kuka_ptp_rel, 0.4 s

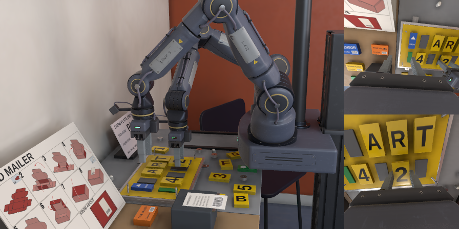R joints -26 70 22 90 -53 49 -98, 383 121 849, -1 0 -100, -1 -100 0, 43. L joints 7 28 -12 103 -20 45 -5, 439 342 956, 0 0 -100, -1 -100 0, 51. Torso joints 574. Base. Camera 90 1421 1413, 22 -93 -28, -97 -22 -4

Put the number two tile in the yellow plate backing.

R: PTP_REL {A1 -0.05, A2 0.47, A3 -0.03, A4 -0.28, A5 -0.17, A6 -0.15, A7 -0.26}
R: GRIP(33.2)
L: PTP_REL {A1 -0.10, A2 0.07, A3 0.03, A4 -0.08, A5 0.01, A6 0.05, A7 0.11}
